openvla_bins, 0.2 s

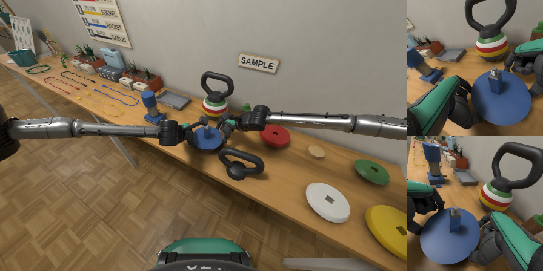R 68 5 613, -34 69 64, -20 -72 67, 30, tips 9 16 124, 14 78 125, 6 45 62, -10 43 56, -22 41 51. L -42 26 597, 32 58 74, 21 72 -66, 21, tips 12 -23 123, 15 -73 124, 6 -45 62, -10 -43 55, -22 -42 51. Base. Head 0 41. Camera 494, 0 -66 -75

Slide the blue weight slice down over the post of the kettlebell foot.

133 127 129 128 128 128 92 128 118 129 127 138 129 128 127 133 128 126 133 128 126 130 121 129 127 128 128 128 81 127 141 129 127 115 130 128 130 134 128 130 133 128 128 129 128 128 128 128 128
